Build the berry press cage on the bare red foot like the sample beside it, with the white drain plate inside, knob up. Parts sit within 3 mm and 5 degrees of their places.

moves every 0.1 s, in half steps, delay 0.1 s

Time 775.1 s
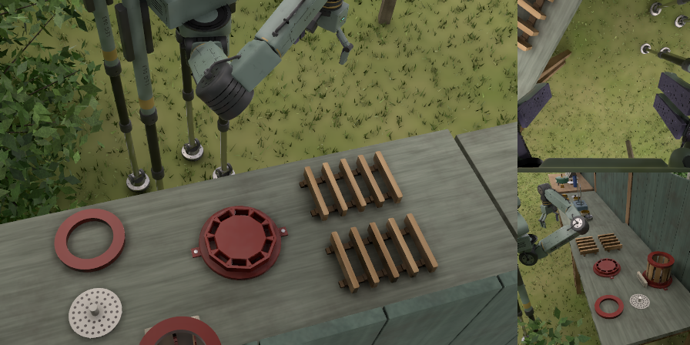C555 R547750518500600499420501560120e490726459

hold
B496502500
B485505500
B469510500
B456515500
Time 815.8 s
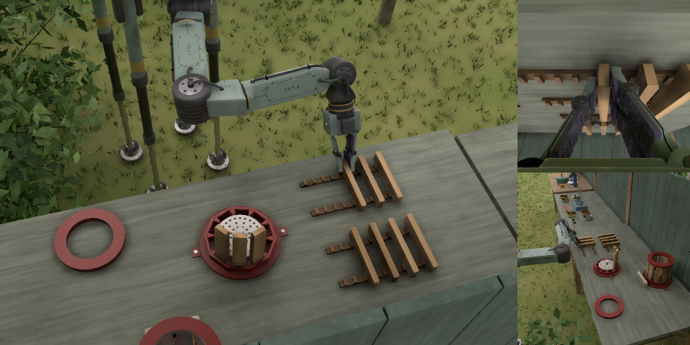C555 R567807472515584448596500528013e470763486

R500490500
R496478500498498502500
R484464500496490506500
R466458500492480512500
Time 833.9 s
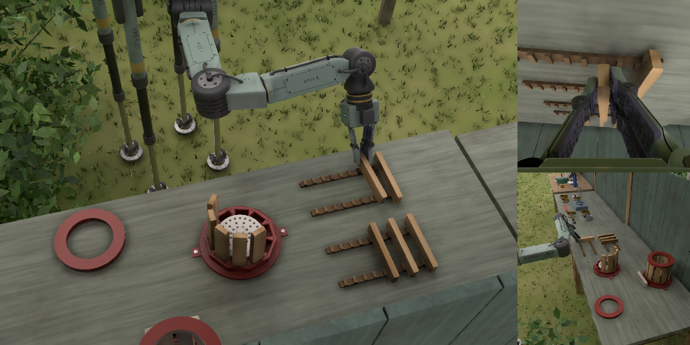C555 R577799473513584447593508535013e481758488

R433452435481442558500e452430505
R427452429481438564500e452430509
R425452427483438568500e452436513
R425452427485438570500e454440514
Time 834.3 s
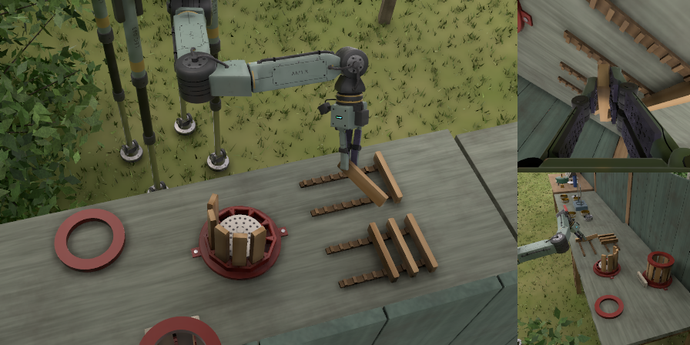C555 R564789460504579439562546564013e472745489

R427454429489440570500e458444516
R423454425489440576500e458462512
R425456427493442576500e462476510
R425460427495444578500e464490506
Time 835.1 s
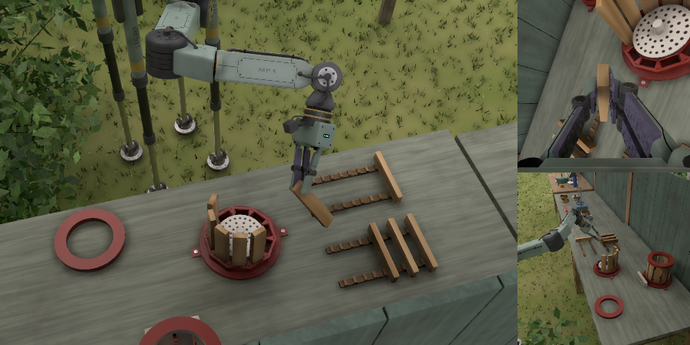C555 R531771427480564425432546557013e454733493

R437494439505462570500e476502502
R447504451507470558500e480516496
R468512470504480538500e486520494
R486514486502490520500
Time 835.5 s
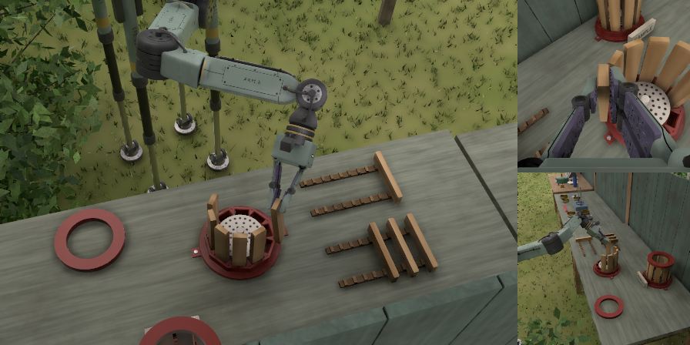C555 R519770416472556422408509539013e450735492

R496508496
hold
R500500500
hold
R500500500
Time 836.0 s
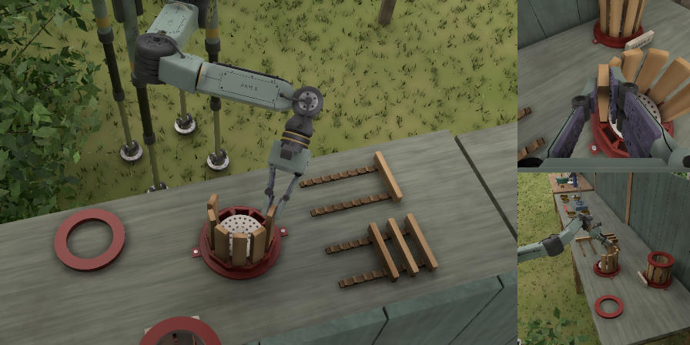C555 R517772415471554421406500535013e449736492

R500504500500498500500
R500512498
R500518498
R500524500
R500526502
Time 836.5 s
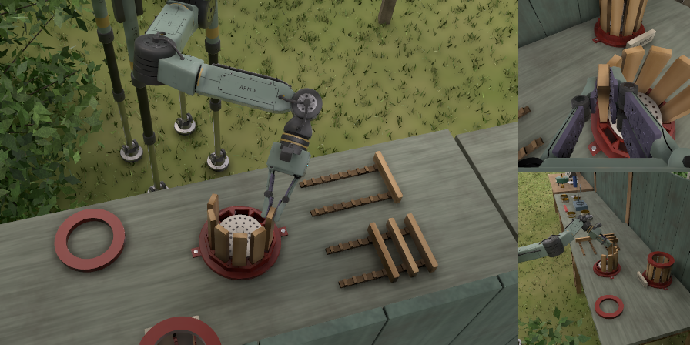C555 R517774414472554421406500534013e449738491

R500524502
R500518500
R500512500
R500506500
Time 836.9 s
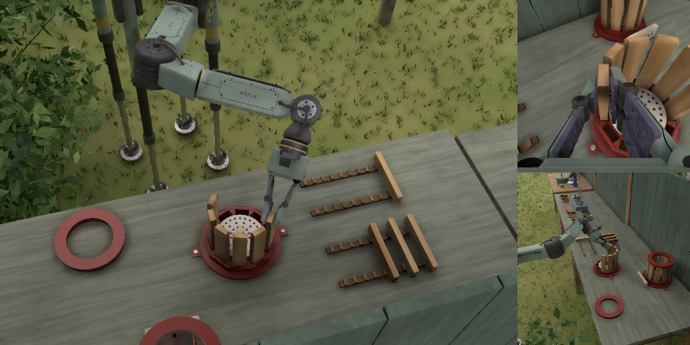C555 R517779414472554421406500534013e449740491

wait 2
R500502500500500500517
R500500500
hold
R500496500
R500482500
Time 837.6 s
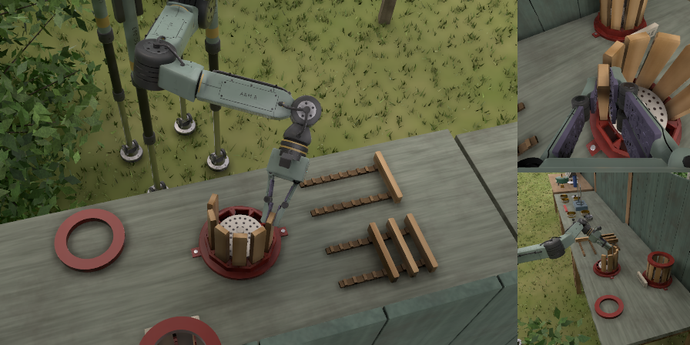C555 R517779414472554421406500534013e449740491

R500466500
R500454500
R502448500500500496500
R512448502500506486500e508476508
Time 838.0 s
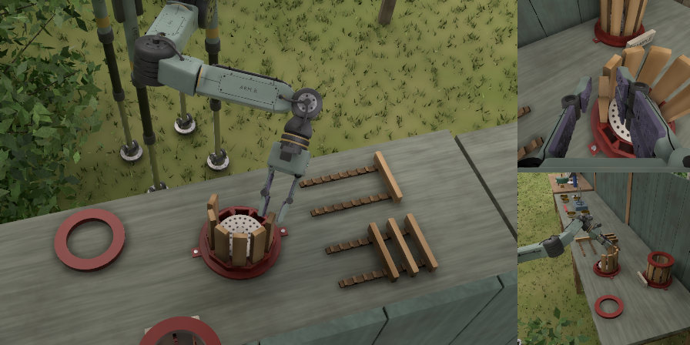C555 R517772414472554421406500534030e449738492

R524454502498512474500e516488502
R544468506494524454500e528508494
R558484509491534436500e536526486
R570502511493542426500e544536484
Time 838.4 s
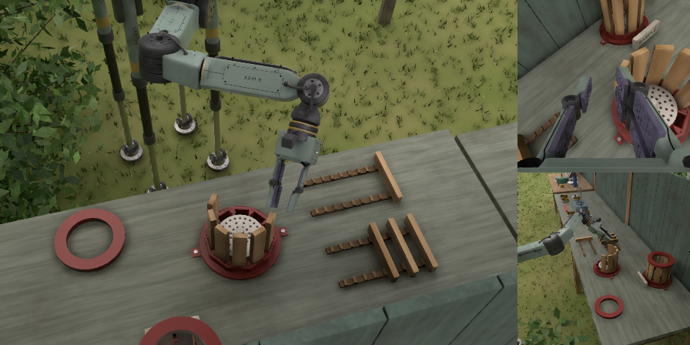C555 R525763416477560423417530548030e454737491

R576514511495546420500
R578530511497550420500
R578538511499552420500
R578544511501554422500
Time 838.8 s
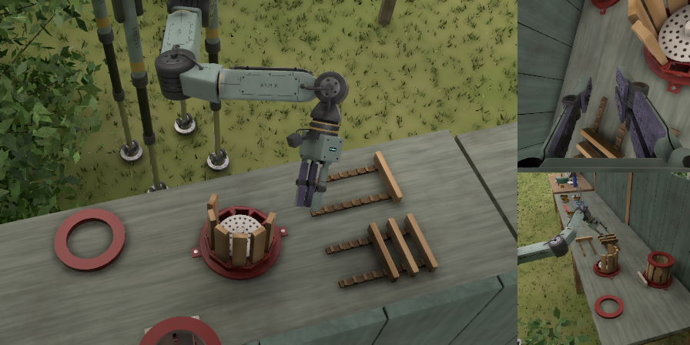C555 R539767418486567427459563566030e462745488

R576548513503556422500e552558491
R576550513505556424500e550554495
R578552513507558424500e550556499
R578556511511560426500
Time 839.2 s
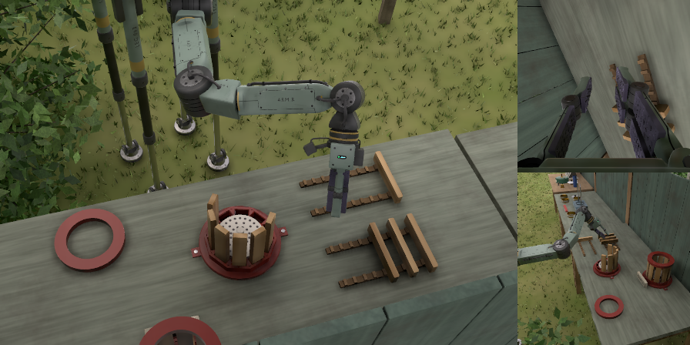C555 R556777420498574433526565571030e473757487

R574554511515560430500
R576552513517562430500
R574548513517562434500
R564544511517554444500
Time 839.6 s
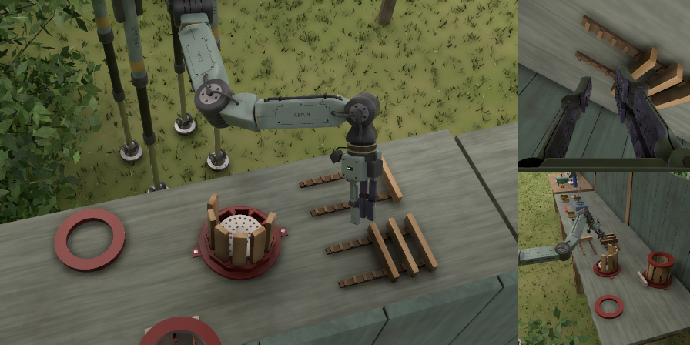C555 R573790423510580441584525548030e488772489

R552540507516544456500e536524512
R532532504510528472500
R516522502506514486500
R506512502502504494500
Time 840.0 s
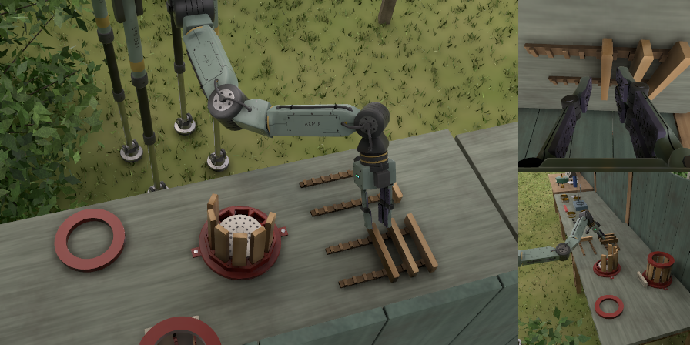C555 R581797424515582445596501528030e493776491

hold
hold
hold
R498510500
R498524500
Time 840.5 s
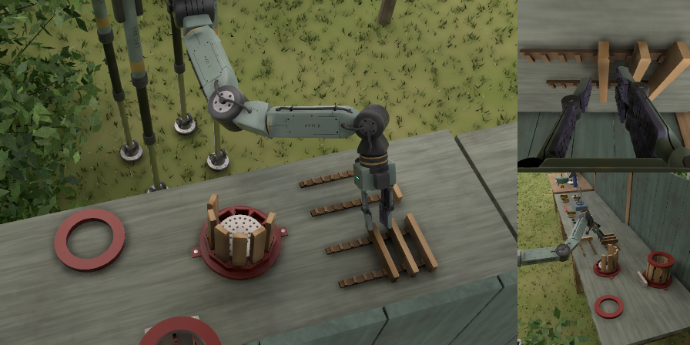C555 R581797424516582445596500528030e493777491

R498538500
R500542500
R500534500
R500524500500502500470
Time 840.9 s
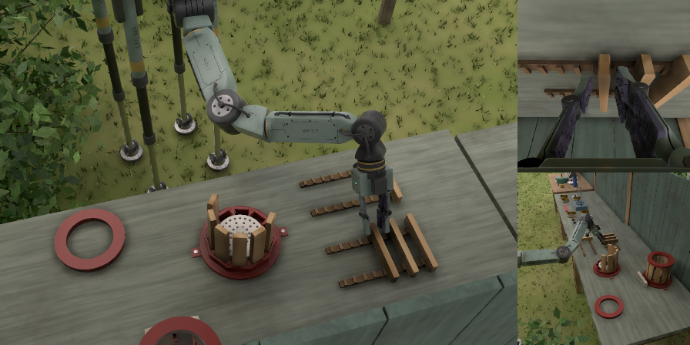C555 R581805424516582445596500528030e492782491

hold
R500502500
hold
hold
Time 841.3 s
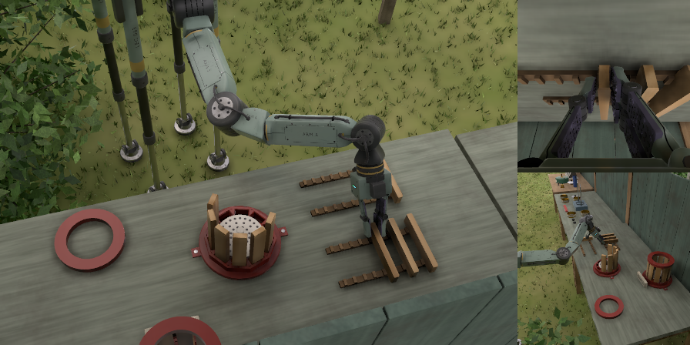C555 R581807424515582445596500527014e492782491

R496478500500496502500
R492456500498490506500
R478444500492476516500
R464444500486460526500e458472484
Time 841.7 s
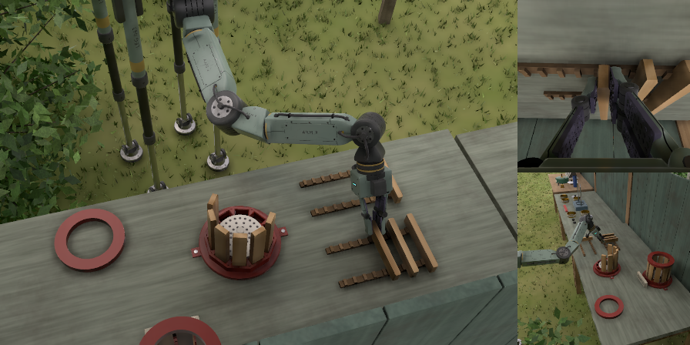C555 R580801424516582445595503532013e490779490

R450448499480444536500e436466479
R440446499476434544500
R434446501475430550500
R434446501475428554500
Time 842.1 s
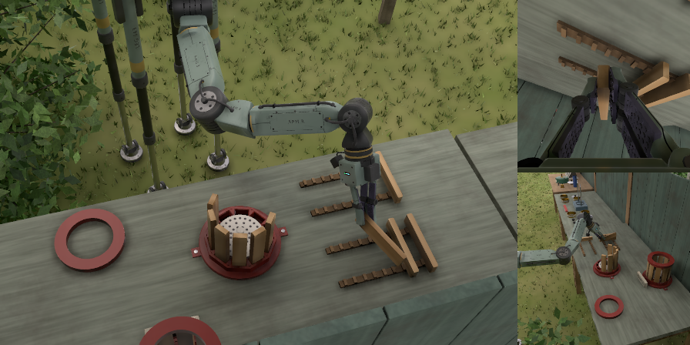C555 R569790424518578440569534564013e475772486

R434450501475430554500
R434450499475432554500
R432452499473432556500e418446503
R434452499473434558500
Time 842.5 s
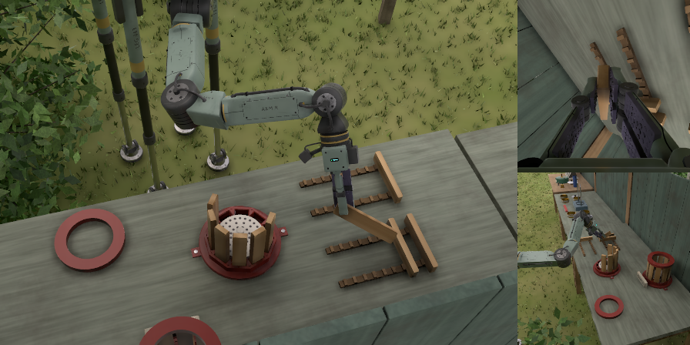C555 R557781425519574435520562576013e463766486

R434454501473434560500
R436456501473436560500
R434460501471438560500
R432462501471438562500e422452527
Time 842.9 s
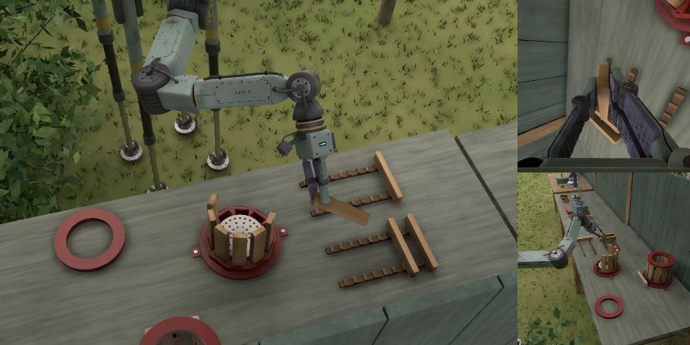C555 R541770425521568430450569552013e442754489

R432468501471438564500e424454531
R432472499469440564500e424454537
R436484499471442564500
R438492499471446562500
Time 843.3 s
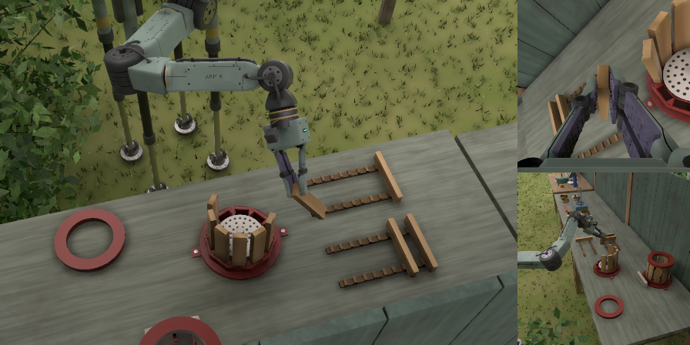C555 R529764425523563425413547513013e430746494

R444506501475454556500
R456520500478464546500
R472538500486476530500
R486546500494488514500
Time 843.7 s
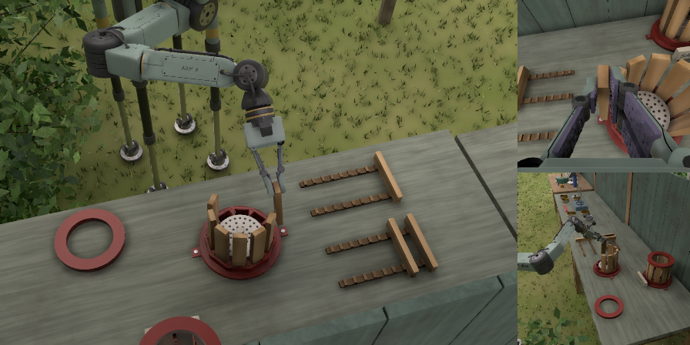C555 R517765425524558422403508476013e418742502

R496534500498496506500
hold
hold
hold
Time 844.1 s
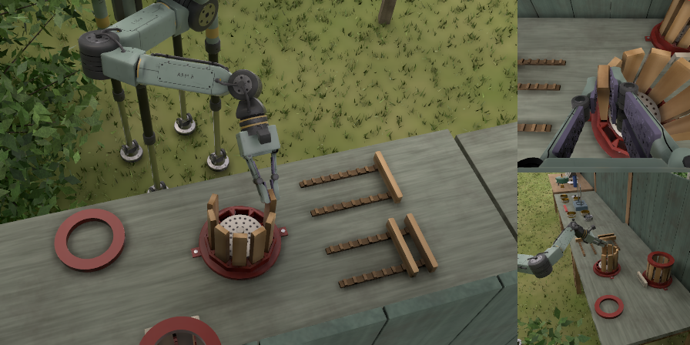C555 R516771425524557422404501471013e416745503

R500504500
R500512500500500498500
R500520500
R500524500e496508500
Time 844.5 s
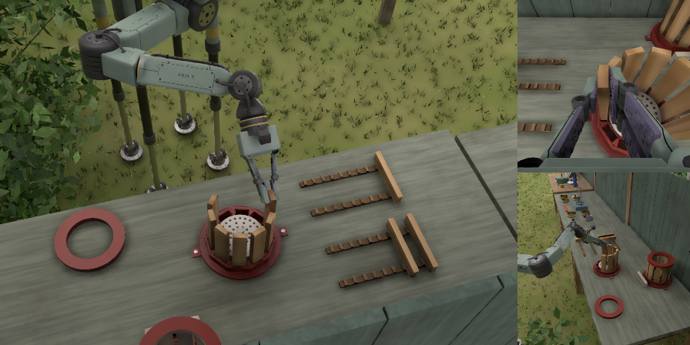C555 R516772425524557422404501471013e416745502

R500524500
R498522500
R500520500
R500514500
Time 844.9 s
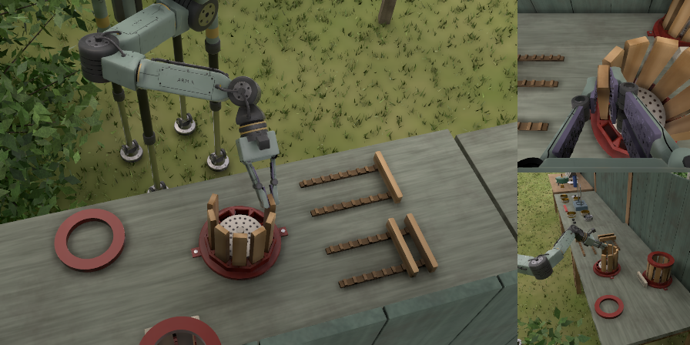C555 R516777425525557422404501471013e415747502

hold
hold
R500502500500500500517
R500500500
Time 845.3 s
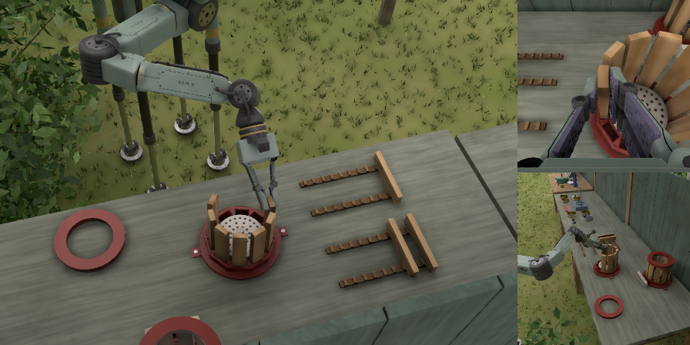C555 R516779425525557421404501471013e415748502

R500498500
R500492500
R500476500
R500458500
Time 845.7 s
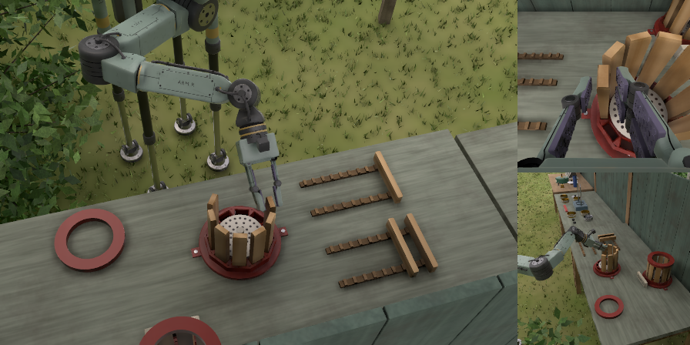C555 R516778425525557421404501471030e415748502

R502442500502502496500
R510438500506506492500
R526448500512516480500
R542462502516528464500e546492476
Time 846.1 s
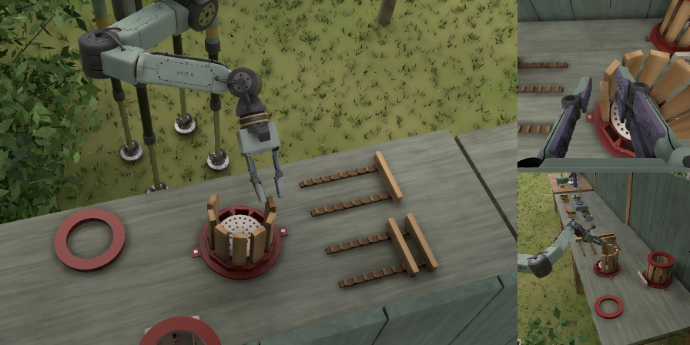C555 R516768425525558422404504473030e416744502

R560484501521542450500e560506465
R572496503527552440500
R580510503531556436500
R580518503531558436500
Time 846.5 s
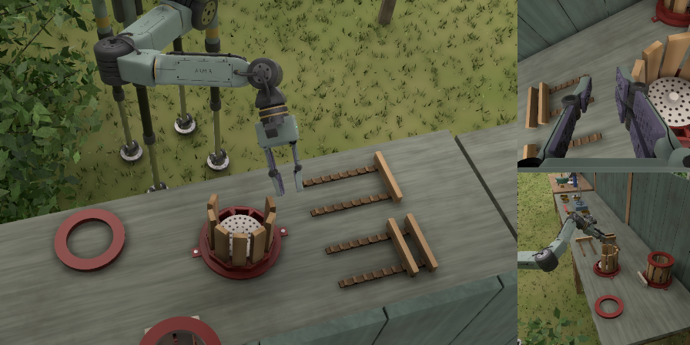C555 R530763425523562425410544509030e433747493

R578526503529560438500e586536467
R576532503529562438500e586536473
R578538503527562438500e588540477
R580542503527564438500e586542483
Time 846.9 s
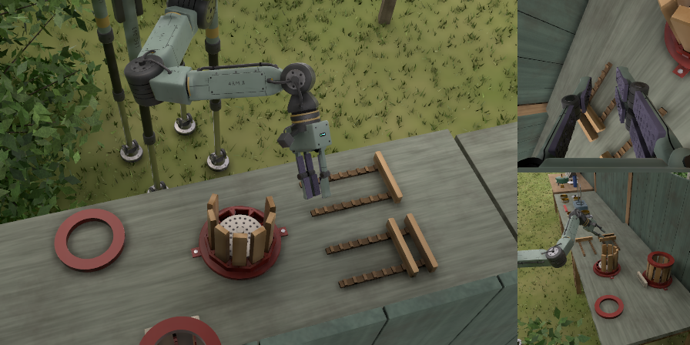C555 R544768426521568430444568548030e447752488

R578544503527564442500e586544489
R578546505529568442500
R578546505527568444500
R580546503525570442500
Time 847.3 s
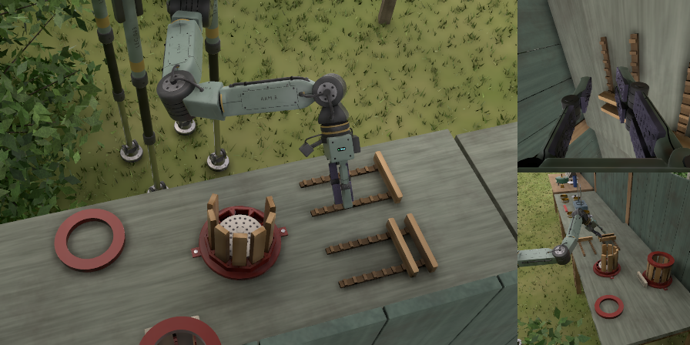C555 R563778427519574435513563576030e471764486

R578544503525570446500
R580544503525572446500e590530519
R578542503525572448500e590518523
R576542503523570450500
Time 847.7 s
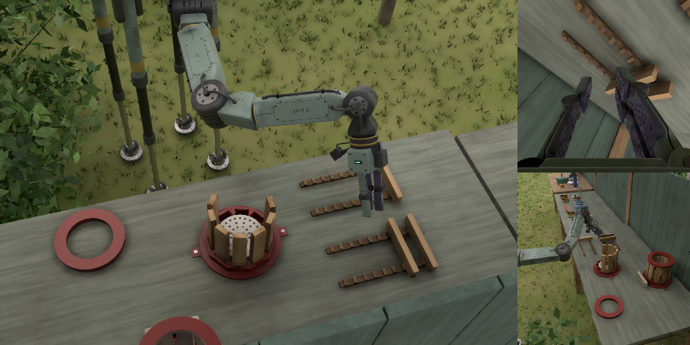C555 R579788427517579441569533564030e490770489

R566536503520562458500
R552530503514550466500
R532522500508532478500
R516516500504516488500
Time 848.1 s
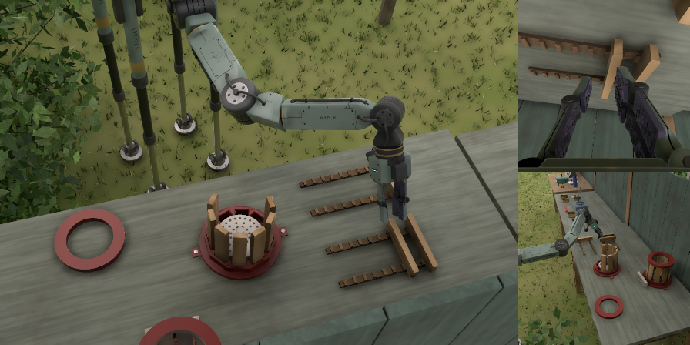C555 R592796428515582445595504532030e503773495

R506508500
R502502500
hold
hold
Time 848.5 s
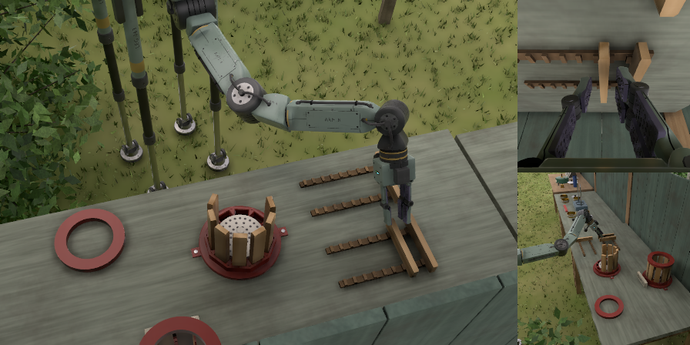C555 R593797428516582445596500528030e504774495

R500510500
R500524500
R500538500
R500542500
